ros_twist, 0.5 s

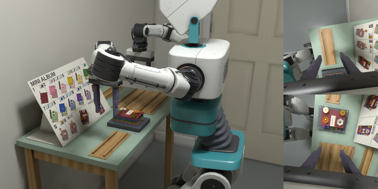R 352 -151 148, 2 0 -100, 100 -9 2, 70. L 376 188 138, 0 -1 -100, 100 -9 0, 70. Base. Camera -188 1409 728, 30 -88 -36, -95 -32 0

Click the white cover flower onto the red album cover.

right_twist: {linear: {x: -0.015, y: -0.044, z: -0.019}, angular: {x: 0.00, y: 0.00, z: 0.00}}
right_gripper: {position: 0.070}
left_twist: {linear: {x: 0.000, y: 0.000, z: 0.000}, angular: {x: 0.00, y: 0.00, z: 0.00}}
left_gripper: {position: 0.070}
cmd_vel: {linear: {x: 0.000, y: 0.000}, angular: {z: 0.000}}
